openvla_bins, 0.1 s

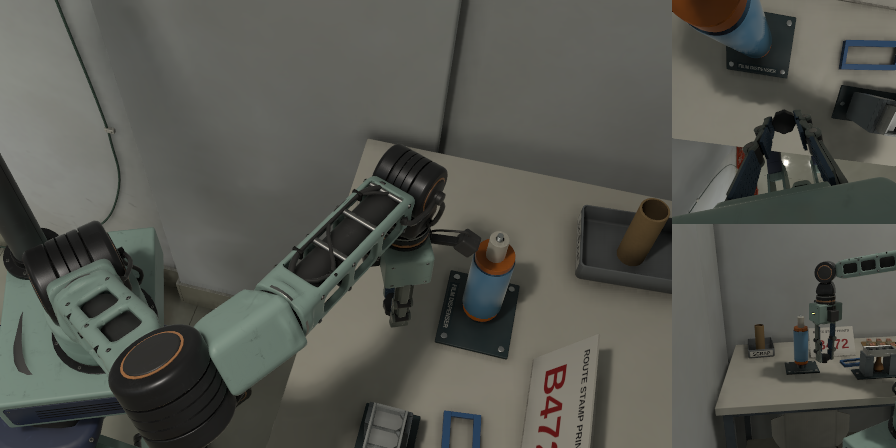R 85 109 1152, 1 56 83, 14 82 -56, 35. Base. Camera 1116, -1 -56 -83

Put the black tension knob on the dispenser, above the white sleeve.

133 117 115 128 125 125 48 128 128 128
